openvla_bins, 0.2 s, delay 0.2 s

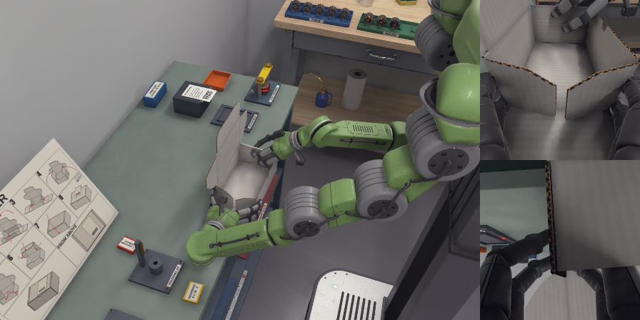R 59 -20 1441, -72 25 65, -37 65 -66, 5, tips 19 -13 144, 18 8 143, -18 9 143, -18 -12 143. L -10 123 1350, 36 -43 83, 93 28 -25, 126, tips 18 74 146, 18 -72 146, -18 -72 147, -18 73 146. Base. Camera 1921, 2 -71 -70

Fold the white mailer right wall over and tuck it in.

129 125 125 133 118 139 0 127 129 127 128 128 128 128 127 128 128 129 128 128 128 128 128 128 128 232 128 128 128 128 128 128 128 128 128 128 128 128 128 128 128
